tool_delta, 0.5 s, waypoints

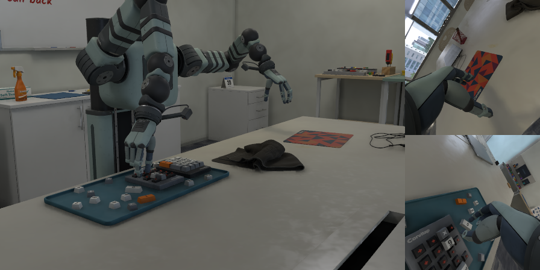R -138 285 964, -1 100 1, -35 1 -94, 14, tips 13 21 105, 12 58 105, 6 37 62, -9 34 55. L 276 206 1629, 0 100 -1, -73 1 68, 77, tips 12 6 104, 17 -82 106, 4 -85 105, -11 -85 102. Base. Camera 334, 0 20 98, 100 1 0

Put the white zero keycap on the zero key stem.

R483523503499500476500t500500500i500500500m500500500r500500500 L500500500500500500501t500500500i500497499m500500500r499500500 B500500500
